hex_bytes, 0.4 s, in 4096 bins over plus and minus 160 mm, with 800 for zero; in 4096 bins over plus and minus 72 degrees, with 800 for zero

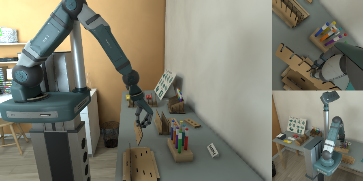R 8 367 742, -34 94 -2, 94 35 6, 0, tips 15 40 125, 21 54 126, 4 55 125. Base. Camera 534, -1 26 97, 100 2 0

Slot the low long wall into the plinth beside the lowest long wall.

800800800800800800FFF800800800800800800800800800C00800800
